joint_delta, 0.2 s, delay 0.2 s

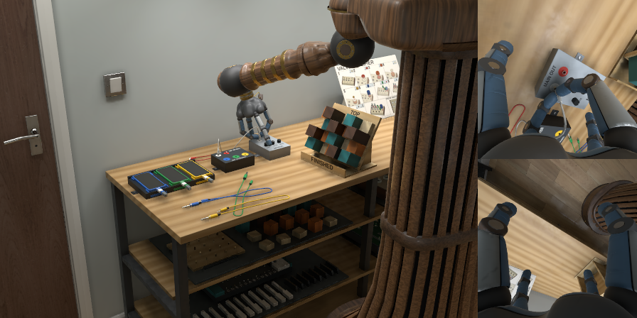R joints 100 83 -89 134 86 -96 -57, 411 -497 283, 0 0 -100, 0 100 0, 195, tips 0 -110 179, 109 0 179, 0 109 179, -109 0 179. L joints 39 68 -92 67 88 -81 113, 758 229 60, -16 -25 -95, -5 -96 26, 3, tips 0 10 163, 115 0 177, 0 -12 163, -115 0 177. Torso joints 405. Base. Camera -1331 1165 938, 85 -34 -39, -38 -93 -1

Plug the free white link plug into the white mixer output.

R500500500500500500501500t500500500i500500500m500500500r500500500 L504498499501498500497497t500484486i500500500m501522482r500500500 B500500500
